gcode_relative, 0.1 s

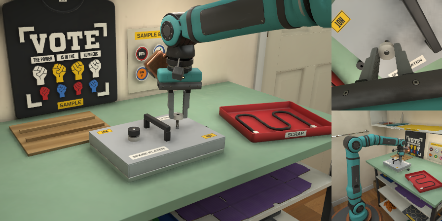R 679 41 92, 1 0 -100, 43 90 0, 27. Camera -69 590 432, 78 -53 -34, -56 -83 2

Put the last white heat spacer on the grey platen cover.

G91 G1 X0.3 Y0.5 Z-8.0 A0.0 B0.0 C0.0 S0.0
